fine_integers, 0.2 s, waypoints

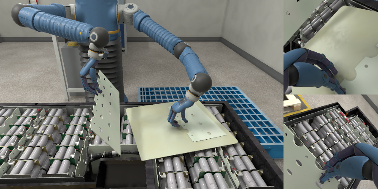R 859 113 824, 3 32 -95, 23 -92 -31, 0, tips 15 36 144, 22 50 143, 6 48 142, -11 45 137. L 868 510 651, -9 17 -98, -12 98 18, 35, tips 15 -17 144, 23 -66 140, 6 -67 141, -10 -65 136. Camera 1668 282 1254, -87 3 -49, 3 100 1
85880,11289,82437,-27973,-3151,-1016,0,1528,3578,14380,2223,4978,14295,552,4756,14173,-1079,4523,13697,86764,50977,65122,1912,-30464,-2762,3454,1475,-1687,14449,2278,-6576,14048,589,-6706,14142,-988,-6469,13600

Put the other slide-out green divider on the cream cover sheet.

85503,21327,80082,-25903,-3478,-1026,1,1687,6092,13944,1917,3157,13354,532,4281,13945,-1067,4202,13632,85335,52184,72177,1804,-30270,-3340,3452,1457,-1623,14461,2280,-6634,14202,628,-6700,14195,-1008,-6718,13732
